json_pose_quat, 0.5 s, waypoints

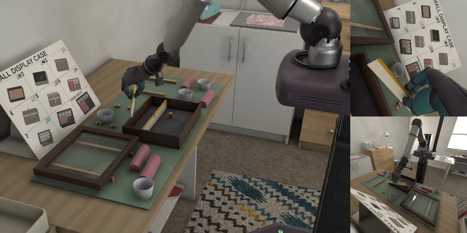R 672 -7 913, 20 -33 -92, 92 40 6, 0, tips 15 39 124, 23 53 125, 6 53 125, -10 42 56, -22 42 51. Base. Camera 55 1248 1599, 30 -82 -49, -94 -34 0
{"arm": {"position": [0.672, -0.007, 0.913], "rotation": [0.180, 0.542, 0.817, -0.085], "gripper": 0.000, "thumb": [0.015, 0.039, 0.124], "index": [0.023, 0.053, 0.125], "middle": [0.006, 0.053, 0.125], "ring": [-0.010, 0.042, 0.056], "little": [-0.022, 0.042, 0.051]}, "base": [0.000, 0.000, 0.000]}

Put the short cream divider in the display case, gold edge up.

{"arm": {"position": [0.598, 0.002, 0.913], "rotation": [0.190, 0.272, 0.943, -0.024], "thumb": [0.019, 0.068, 0.109], "index": [0.021, 0.039, 0.118], "middle": [0.005, 0.039, 0.116], "ring": [-0.011, 0.042, 0.056], "little": [-0.021, 0.042, 0.051]}}
